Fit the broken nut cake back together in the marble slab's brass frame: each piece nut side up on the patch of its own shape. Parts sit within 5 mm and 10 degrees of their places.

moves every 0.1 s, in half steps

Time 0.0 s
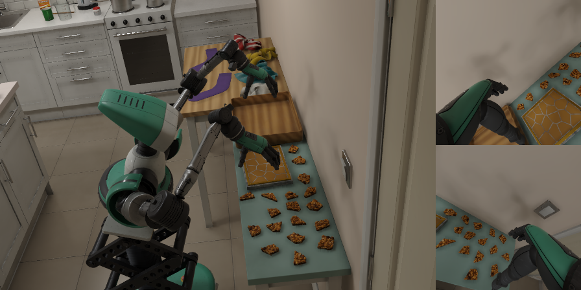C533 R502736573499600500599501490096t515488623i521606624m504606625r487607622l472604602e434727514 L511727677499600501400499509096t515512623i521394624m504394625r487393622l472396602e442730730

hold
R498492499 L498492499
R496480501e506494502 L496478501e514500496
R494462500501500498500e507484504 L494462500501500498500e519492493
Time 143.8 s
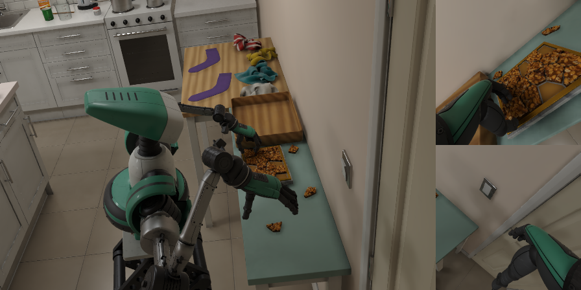C533 R504705480502600500598498517096t515488623i521606624m504606625r487607622l472604602e439721438 L495799687502600500400502498041t515483624i524427625m506428625r490459562l479460556e388730689

Lt500505500i500494500m500493500r500500501l500500501
Lt500503500r500500502l500500502
Lt500501500i500496500m500495500l500501502
Lr500500502l500501503
Lr500500502l500500502
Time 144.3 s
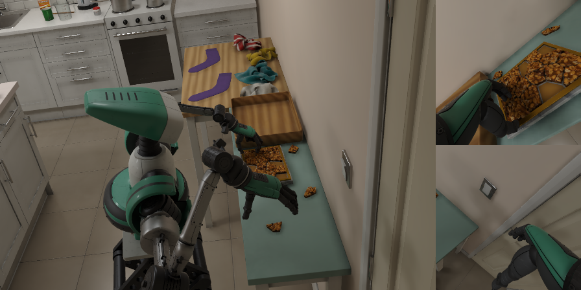C533 R504705480502600500598498517096t515488623i521606624m504606625r487607622l472604602e439721438 L495799687502600500400502498051t515486624i524421625m506421625r490459564l479461559e388730689

L500498500m500499501l500500501
L500490500r500500501l500500501
L502482501
L508478502500502500500
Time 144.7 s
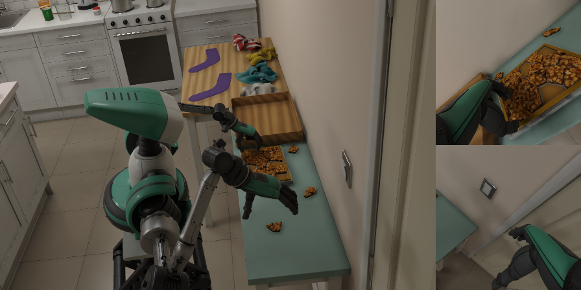C533 R504705480502600500598498517096t515488623i521606624m504606625r487607622l472604602e439721438 L495796687502600500400502498051t514486624i524421625m506420626r490459565l478461560e387730689

L518478503500506500500t501497501i500503500m500503500
L548482507500514500500t501497500i500501500m500502499
L579490514499524502500t501496500i500502500m500502499r500500499l501500498
L610498521499532502500t500500499m500501500r500501501l501500500
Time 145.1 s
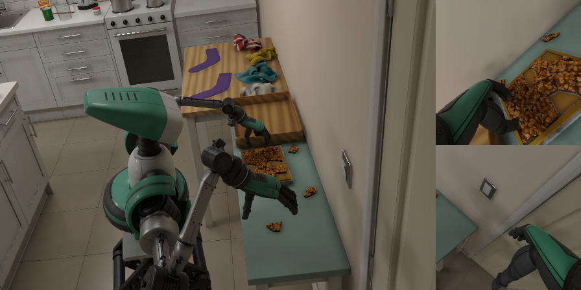C533 R504705480502600500598498517096t515488623i521606624m504606625r487607622l472604602e439721438 L504793688502600500400502508046t515483624i524422625m506422625r490459565l479461559e397728692

L628504524502538501500t500497500i500502500m500502500r500500499l500500499
L633510523502538499500t500499500i500502500r500500501l500500501e659482489
L627518522502538499500t500497500m500501500l500501500
L607522520501532496500t499500500l500500501
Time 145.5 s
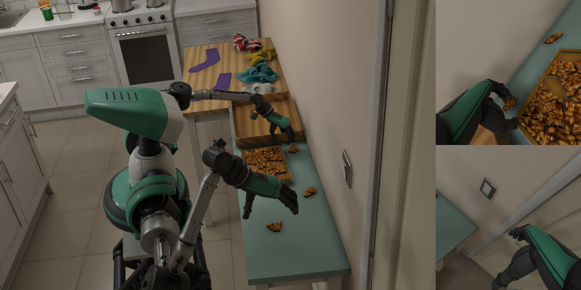C533 R505705480502600500598498517096t515488623i521606624m504606625r487607622l472604602e439721438 L534796693501600499408501538042t515481624i524424625m506424625r490460566l479461559e429725690

L582530513501524498500
L551526510501514498500t500501500
L526518505501508498500
L507510504
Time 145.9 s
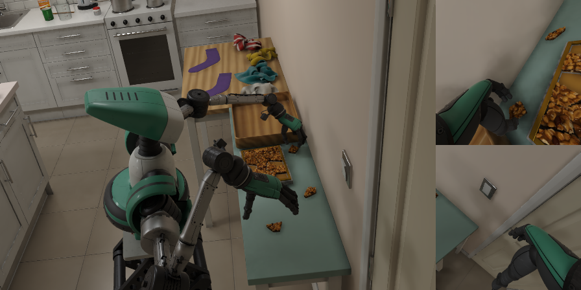C533 R505705480502600500598498517096t515488623i521606624m504606625r487607622l472604602e439721438 L543800695501600498412502547043t515482624i524424625m506424625r490460566l479461560e447731682

hold
hold
hold
hold
L498506501
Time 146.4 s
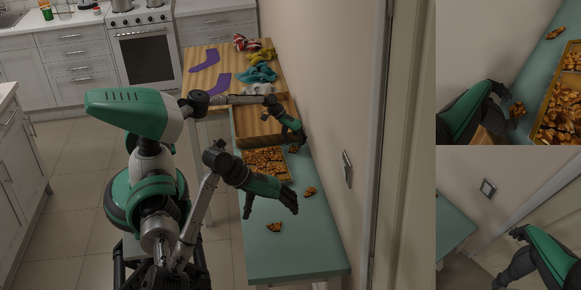C533 R504705480502600500598498517096t515488623i521606624m504606625r487607622l472604602e439721438 L543801695502600499412502547043t515482624i524424625m506424625r490460566l478461560e447732681

L498514501
L498522501
L500522500t500498500i500503500m500503500
L500520500t500496500i500505500m500505500
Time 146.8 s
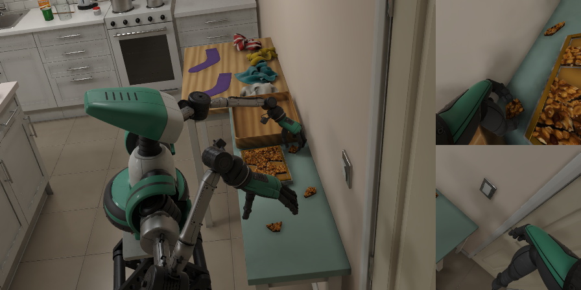C533 R504705480502600500598498517096t515488623i521606624m504606625r487607622l472604602e439721438 L543805695502600499412502547042t515482624i524425625m506424625r490460566l479461560e448734681

L500512500i500505500
Lt500496500i500505500m500505500
Lt500497500i500505500m500505500
L500500500t500497500i500505500m500505500
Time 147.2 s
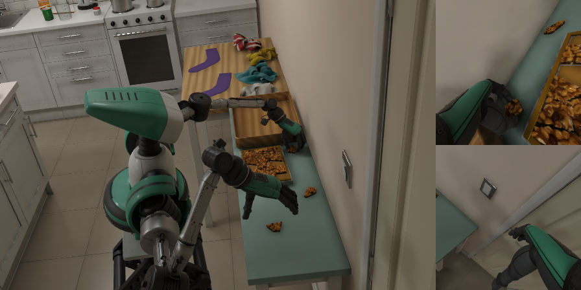C533 R504705480502600500598498517096t515488623i521606624m504606625r487607622l472604602e439721438 L543806695502600499412502547032t515478624i524432626m506431625r490460566l479461560e448735680

Lt500501500i500501500m500501500
Lt500497499i500501499r500500499l500500499
Lr500500497l500500497
Lt500495500i500502500m500502500
Lm500502499r500500497
L500496500t500497500l501499498
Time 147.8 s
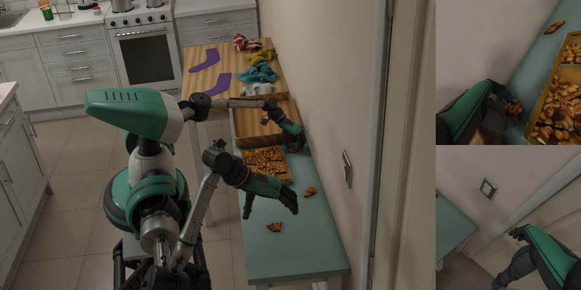C533 R504705480502600500598498517096t515488623i521606624m504606625r487607622l472604602e439721438 L543806695502600499412502547030t515477624i524432626m506432625r490460563l478461557e448735680

L500480500m500502499
L498460499
L499446496500496500500
L496442493500490500500t500496499i500503499m500502500e476460518
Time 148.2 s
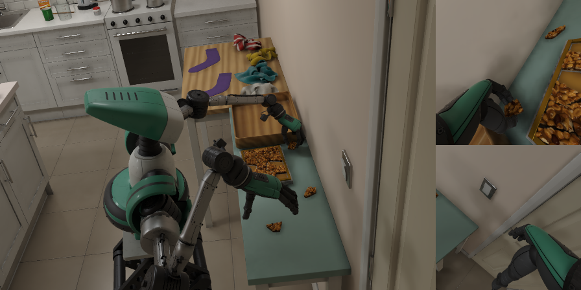C533 R505705480502600500598498517096t515488623i521606624m504606625r487607622l472604602e439721438 L543800695502600499411502546030t515477624i524433626m506432625r490460562l479460556e446731682

L493454481500476500500
L488472470499462502500
L485488458499454502500
L482496453500450500500
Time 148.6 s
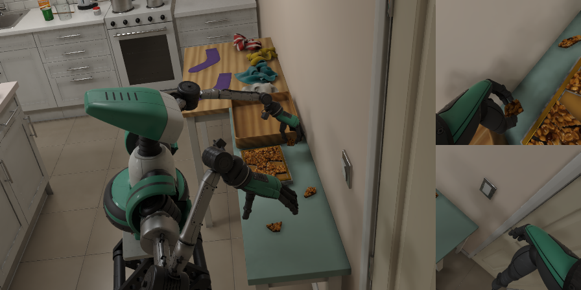C533 R504705480502600500598498517096t515488623i521606624m504606625r487607622l472604602e439721438 L541793691501600500404501528029t515477624i524434625m506432625r490460562l479460556e437723687

L483500451498448499500
L483500449498448501500e480478505
L483500451498448501500e486500504
L483500451499442502500
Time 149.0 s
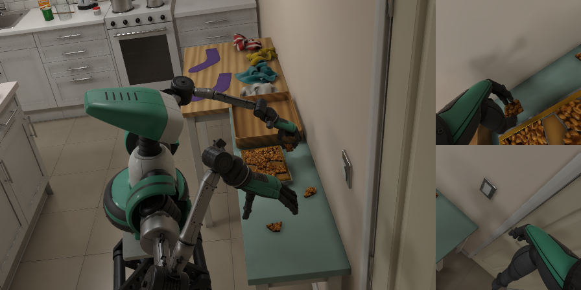C533 R504705480502600500598498517096t515488623i521606624m504606625r487607622l472604602e439721438 L537793681501600500400501491028t515476624i524434625m506433625r490460562l479460556e432719688

L482500447499434502500
L481498443500430500500
L480498440500430500500
L480500440500428500500t501496500
